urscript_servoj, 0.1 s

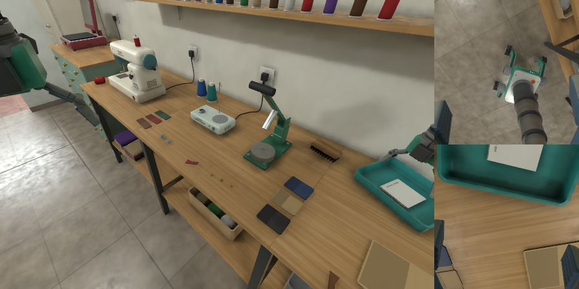R joints 131 53 17 91 -62 -55 83, 498 -535 934, 0 -1 -100, -93 -37 0, 115. L joints 167 28 25 120 -35 -63 69, 382 268 1174, 0 0 -100, 51 -86 0, 116. Torso joints 355. Base. Head 0 40. Camera 127 -2 1368, 77 0 -64, 0 -100 0
servoj([2.2878, 0.9209, 0.3006, 1.5888, -1.0896, -0.9562, 1.4411]) # right
rq_move(1) # right
servoj([2.9142, 0.4951, 0.4287, 2.0988, -0.6104, -1.1078, 1.2060]) # left
rq_move(1) # left
set_torso([0.355])
set_base([0.000, 0.000, 0.0000])
set_head([-0.0001, 0.6966])

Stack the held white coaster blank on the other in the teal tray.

servoj([2.2909, 0.9170, 0.3009, 1.5948, -1.0820, -0.9617, 1.4447]) # right
servoj([2.9132, 0.4937, 0.4296, 2.0982, -0.6102, -1.1072, 1.2066]) # left
set_base([0.000, 0.000, 0.0006])
set_head([-0.0021, 0.6975])
